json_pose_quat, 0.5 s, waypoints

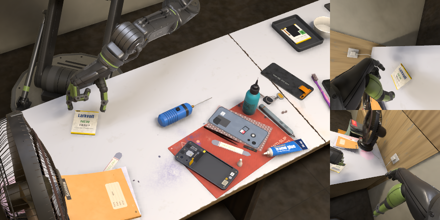R 425 28 303, 0 0 -100, 100 0 0, 96, tips 15 -12 123, 21 106 124, 4 106 125, -13 107 122, -28 104 102. L 523 290 69, 45 11 -89, -21 98 1, 48, tips 15 -4 124, 15 -90 125, 6 -44 74, -10 -40 66, -22 -39 60. Camera 1325 641 1065, -65 -11 -76, -24 97 6
{"right": {"position": [0.425, 0.028, 0.303], "rotation": [0.000, -0.707, -0.707, 0.001], "gripper": 0.096, "thumb": [0.015, -0.012, 0.123], "index": [0.021, 0.106, 0.124], "middle": [0.004, 0.106, 0.125], "ring": [-0.013, 0.107, 0.122], "little": [-0.028, 0.104, 0.102]}, "left": {"position": [0.523, 0.290, 0.069], "rotation": [0.237, -0.104, 0.965, 0.029], "gripper": 0.048, "thumb": [0.015, -0.004, 0.124], "index": [0.015, -0.090, 0.125], "middle": [0.006, -0.044, 0.074], "ring": [-0.010, -0.040, 0.066], "little": [-0.022, -0.039, 0.060]}}

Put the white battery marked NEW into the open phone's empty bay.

{"right": {"position": [0.426, 0.028, 0.303]}, "left": {"position": [0.524, 0.289, 0.067], "rotation": [0.239, -0.100, 0.966, 0.028], "middle": [0.006, -0.044, 0.075], "little": [-0.021, -0.039, 0.060]}}
